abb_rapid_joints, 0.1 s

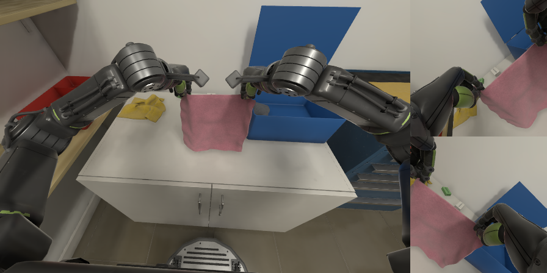R joints 84 39 -65 120 46 -88 63, 515 -97 300, 29 4 -96, 94 16 29, 0, tips 13 51 120, 19 54 125, 3 56 125, -12 50 122, -27 53 109. L joints 76 34 -57 119 41 -94 58, 517 94 299, 29 -5 -96, -94 15 -30, 0, tips 14 -55 118, 24 -57 126, 4 -50 123, -13 -49 122, -28 -51 110. Torso joints 396. Base. Head 3 49. Camera 100 9 582, 66 3 -75, 5 -100 0
T_ROB_R: MoveAbsJ [83.6,39.4,-65.4,120.0,45.8,-87.9,62.6], vmax, fine, tool0;
T_ROB_R: g_MoveTo 0.0;
T_ROB_R: Set_thumb [12.6,50.7,119.7];
T_ROB_R: Set_index [19.1,54.3,124.6];
T_ROB_R: Set_middle [2.7,56.3,125.2];
T_ROB_R: Set_ring [-12.2,50.0,122.0];
T_ROB_R: Set_little [-27.3,52.8,109.3];
T_ROB_L: MoveAbsJ [76.3,34.2,-57.0,119.2,40.9,-93.6,58.2], vmax, fine, tool0;
T_ROB_L: g_MoveTo 0.0;
T_ROB_L: Set_thumb [14.2,-55.3,118.3];
T_ROB_L: Set_index [24.4,-56.7,126.0];
T_ROB_L: Set_middle [3.6,-49.6,122.7];
T_ROB_L: Set_ring [-12.6,-49.1,121.7];
T_ROB_L: Set_little [-27.5,-51.2,109.6];
Set_torso [395.8];
Set_base [0.0,0.0,0.0];
Set_head [2.8,48.7];

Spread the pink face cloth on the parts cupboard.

T_ROB_R: MoveAbsJ [83.7,39.0,-65.5,119.9,45.7,-88.3,62.8], vmax, fine, tool0;
T_ROB_R: Set_thumb [19.2,71.1,108.1];
T_ROB_R: Set_index [19.6,37.8,117.3];
T_ROB_R: Set_middle [4.3,47.2,120.8];
T_ROB_R: Set_ring [-12.2,50.4,122.0];
T_ROB_R: Set_little [-27.4,53.2,109.3];
T_ROB_L: MoveAbsJ [76.2,34.7,-56.7,119.4,41.1,-93.3,58.1], vmax, fine, tool0;
T_ROB_L: Set_thumb [18.9,-71.4,108.4];
T_ROB_L: Set_index [19.7,-36.7,117.4];
T_ROB_L: Set_middle [4.3,-45.9,120.8];
T_ROB_L: Set_little [-27.4,-51.6,109.6];
Set_base [0.1,-0.9,0.0];
Set_head [2.7,48.7];
